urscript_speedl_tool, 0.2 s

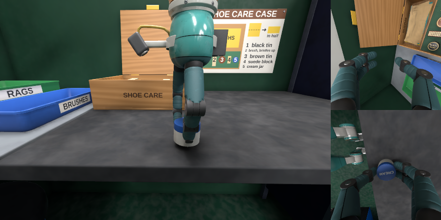R 33 85 198, 0 100 -1, 1 1 100, 34, tips 0 -26 145, 12 25 147, -12 26 147. L -170 -290 475, 1 64 77, 1 77 -64, 40, tips 0 29 146, 12 -28 147, -12 -28 147. Base. Head 0 17. Camera 123, 0 29 96, 100 0 0

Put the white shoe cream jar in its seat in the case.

speedl(in_tool([0.000, 0.024, -0.118, 0.00, 0.00, 0.00]), a=5) # right
rq_move(215) # right
set_thumb([0.000, 0.000, 0.000]) # right
set_index([0.000, 0.000, 0.000]) # right
set_middle([0.000, 0.000, 0.000]) # right
speedl(in_tool([0.000, 0.000, 0.000, 0.00, 0.00, 0.00]), a=5) # left
rq_move(174) # left
set_thumb([0.000, 0.000, 0.000]) # left
set_index([0.000, 0.000, 0.000]) # left
set_middle([0.000, 0.000, 0.000]) # left
set_base([0.000, 0.000, 0.00])
set_head([0.00, 0.00])
